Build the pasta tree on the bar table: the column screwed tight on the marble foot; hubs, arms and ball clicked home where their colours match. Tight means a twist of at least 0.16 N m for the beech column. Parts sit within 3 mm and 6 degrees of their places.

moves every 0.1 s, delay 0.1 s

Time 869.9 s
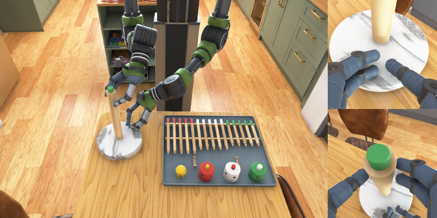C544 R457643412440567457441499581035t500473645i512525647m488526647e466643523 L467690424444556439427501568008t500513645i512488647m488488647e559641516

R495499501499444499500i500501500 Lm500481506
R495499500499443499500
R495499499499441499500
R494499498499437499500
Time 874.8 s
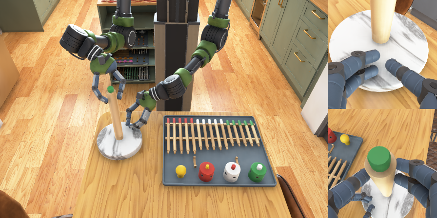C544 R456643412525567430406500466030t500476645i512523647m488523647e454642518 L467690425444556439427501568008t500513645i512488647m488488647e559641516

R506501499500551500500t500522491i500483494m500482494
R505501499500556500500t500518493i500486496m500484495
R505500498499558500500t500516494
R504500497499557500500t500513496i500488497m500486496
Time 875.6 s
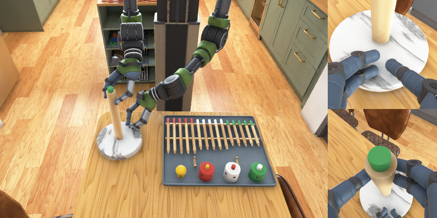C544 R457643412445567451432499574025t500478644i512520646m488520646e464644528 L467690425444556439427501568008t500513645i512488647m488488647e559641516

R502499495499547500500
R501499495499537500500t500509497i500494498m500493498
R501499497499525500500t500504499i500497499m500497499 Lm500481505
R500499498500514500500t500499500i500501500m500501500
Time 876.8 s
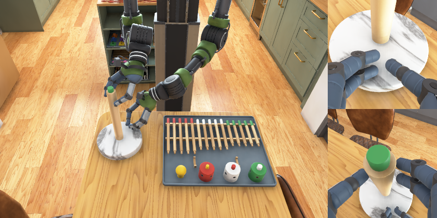C544 R457643412443567453435499576036t500473645i512526647m488526647e464644527 L467690425444556439427501568008t500513645i512488647m488488646e559641516

R495499500499443499500
R495499499499441499500 Lm500482506
R495499498499437499500
R494498498499441499500t500506500i500495500m500495500
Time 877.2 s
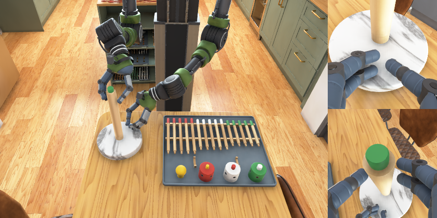C544 R457643412483568428402499522038t500472646i512527647m488527647e461644532 L467690425444556439427501568008t500513645i512488647m488487646e559641516

R494498498499450499500
R495499498500466499500i500495500m500495500
R498500498501483499500t500504499 Lm500482506
R500501498501499500500t500508497i500495498m500495498
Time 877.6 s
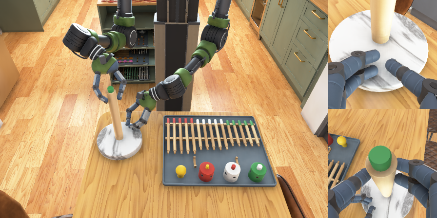C544 R456643412527566430407499464029t500477646i512523647m488523647e453642518 L467690425444556439427501568008t500513645i512488647m488488646e559641516

R501501499501511500500t500512495i500492497m500492497
R503501500501524500500t500510497i500493498m500493498
R504501500501536500500t500510497i500493498m500492498
R504501500501547500500t500511497i500492498m500491498
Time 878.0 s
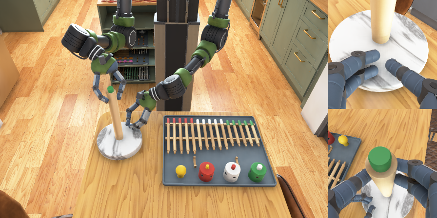C544 R456643412522567429405500470026t500479645i512521646m488522646e454642519 L467690425444556439427501568008t500513645i512488647m488488646e559641516

R505502499500554500500
R505502499499557500500
R505501498499558500500
R504501497499557500500
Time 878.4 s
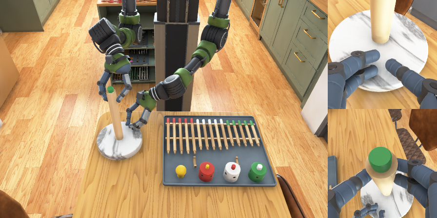C544 R457643412481568429403499526025t500479645i512521646m488521646e461644531 L467690425444556439427501568008t500513645i512488647m488487647e559641516

R504501495499557500500t500510497i500494498m500493498
R504501495499556501500t500509497m500494498 Lm500482506
R503501494499556501500t500508498i500495499m500495499
R502500495499552501500
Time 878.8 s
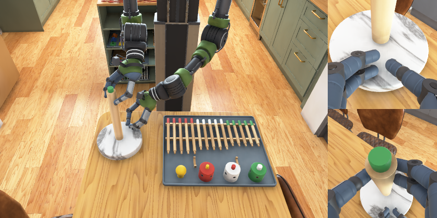C544 R458643412442568455438499579026t500478645i512521646m488521646e464644526 L467690425444556439427501568008t500513645i512488647m488488647e559641516

R501500495499543500500
R501500496499531500500t500505499i500497499m500496499
R500500498499519500500t500501500i500499500m500499500
R500500499499507500500t500499500i500501500m500501500
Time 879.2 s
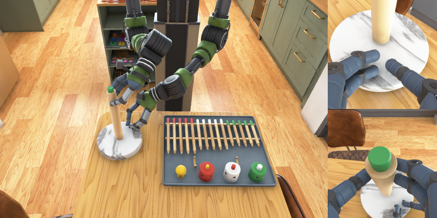C544 R458643411427567489485500599026t500478645i512521647m488522647e471639510 L467690424444556439427501568007t500513645i512488647m488489646e559641516

R499500501500493500500t500497500i500502500m500502500
R498501502500477500500t500497500i500504500m500504500 Lm500481506
R497502504501458500500t500497500
R496502505500446500500i500503500m500503500
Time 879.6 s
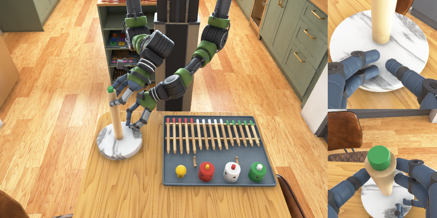C544 R458643411427567487483500599032t500475646i512524647m488524647e471640511 L467690424444556439427501568007t500513645i512488647m488489646e559641516

R495500505500441500500t500498500
R495499504499442500500 Lm500480506
R495499502499443499500
R495499500499444499500
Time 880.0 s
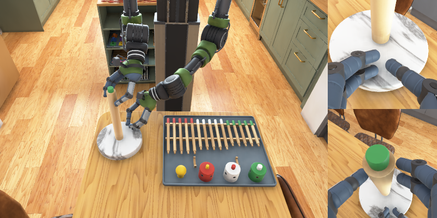C544 R457643412447568448429498570037t500473646i512526647m488526647e463644529 L467690425444556439427501568008t500513645i512488647m488488647e559641516

R495499499499442499500
R495499498499439499500
R494498498499437499500 Lm500482505
R494497497498445499500
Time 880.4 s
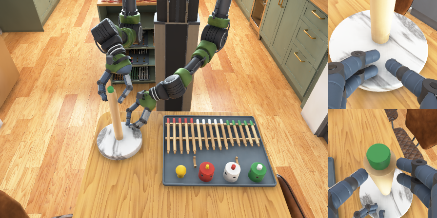C544 R457643413489568427401499513037t500472646i512527647m488527647e460644530 L467690425444556439427501568008t500513645i512488647m488487647e559641516

R494498498499457499500
R496499498500474499500
hold
hold
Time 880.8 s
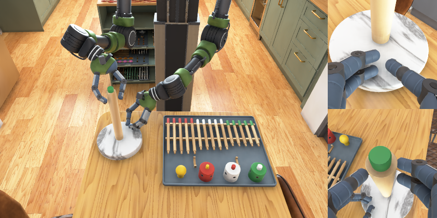C544 R456643412529566431408499461037t500472646i512527647m488527647e453641516 L467690424444556439427501568008t500513645i512488647m488488646e559641516

hold
Lm500482506
hold
Rt500505500i500495500m500494500
R500501499500502500500
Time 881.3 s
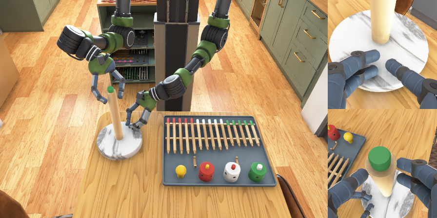C544 R456642412531567432409500458037t500472646i512527647m488527647e452641515 L467690425444556439427501568008t500513645i512488647m488488646e559641516

R501501499500506500500t500505500i500495500
R502501499500513500500t500507498i500495498m500495498
R503502499501524500500t500511496i500491497m500491497
R504502499501537500500t500511496m500491497
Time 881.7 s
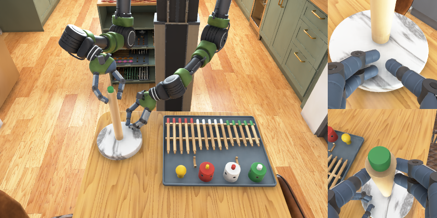C544 R456642412527567431407500463028t500477646i512522647m488522647e453641517 L467690425444556439427501568008t500513645i512488647m488488646e559641516

R505501500500548500500t500509497
R505501499500554500500t500509497
R505501499499557500500t500510497i500492498m500491497
R505501497499557500500
